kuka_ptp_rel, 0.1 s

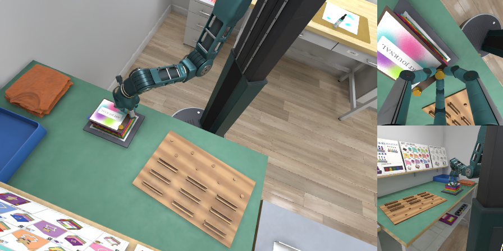R joints -22 11 97 -26 -78 -140, 478 114 100, -1 0 -100, -94 33 1, 19, tips 0 -18 153, 15 9 153, -15 8 152. Torso joints 836. Base. Camera 450 560 863, -25 -39 -89, -96 25 15

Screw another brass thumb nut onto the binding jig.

PTP_REL {A1 0.58, A2 -0.24, A3 0.33, A4 2.56, A5 1.00, A6 -4.10}
GRIP(1.0)
SET_thumb({thumb_x 0.0, thumb_y 2.3, thumb_z -1.4})
SET_index({index_x -3.6, index_y -1.9, index_z -2.6})
SET_middle({middle_x 2.6, middle_y -1.9, middle_z -2.0})
